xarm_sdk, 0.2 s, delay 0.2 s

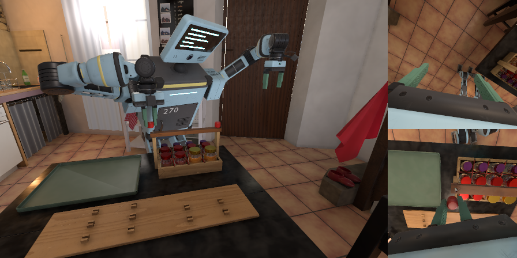R 371 -267 964, 0 -1 -100, 7 100 -1, 25. L 465 367 1080, 0 0 -100, 0 -100 0, 110. Base. Camera 1021 -483 1172, -79 51 -33, 55 84 -1
right.set_servo_cartesian([370.9, -267.0, 964.0, -179.4, 0.1, 175.7])
right.set_gripper_position(195)
left.set_servo_cartesian([465.0, 367.4, 1079.6, -180.0, 0.0, 0.0])
left.set_gripper_position(850)
base.move(0.0, 0.0, 0.0)

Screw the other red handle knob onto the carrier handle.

right.set_servo_cartesian([362.9, -251.5, 971.7, -179.9, -0.6, 185.2])
right.set_gripper_position(10)
left.set_servo_cartesian([465.0, 367.2, 1079.5, -180.0, 0.0, 0.0])
